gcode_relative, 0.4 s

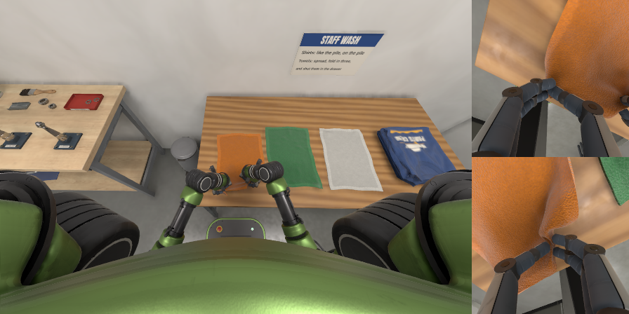R 347 -69 884, 0 1 -100, -47 -88 0, 2, tips 0 -8 142, 12 11 145, -12 10 145. L 307 69 894, 0 0 -100, 42 -91 0, 0, tips 0 5 141, 12 -1 142, -12 -9 146. Base. Head 0 63. Camera 94 0 1664, 45 0 -89, 0 -100 0

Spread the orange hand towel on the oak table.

T1 G91 G1 X8.6 Y1.2 Z22.1 A0.0 B0.0 C0.0 S0.0
T2 G91 G1 X10.4 Y-1.9 Z10.8
